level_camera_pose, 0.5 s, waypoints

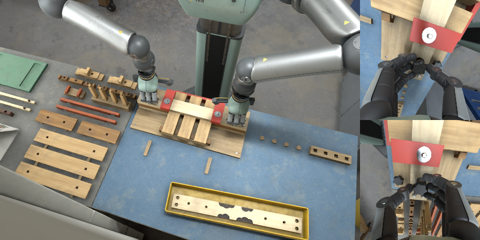R -144 971 597, 0 100 1, -12 1 -99, 28, tips 0 -23 145, 23 14 145, 0 22 147, -23 14 145. L 187 971 496, 0 100 -1, 8 1 100, 28, tips 0 21 145, 23 -16 145, 0 -24 147, -23 -16 145. Base. Camera 1064, -3 90 44, 100 3 0
R464743399500600501488501401028t500500500i500500500m500500500r500500500 L547743374500600499508501600028t500500500i500500500m500500500r500500500 B500500500

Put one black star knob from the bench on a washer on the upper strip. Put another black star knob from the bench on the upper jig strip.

R464743399500600501528501404032t500498500i500501500m500502500r500501500 L547743374500600499468501595031t500501500i500499500m500499500r500499500
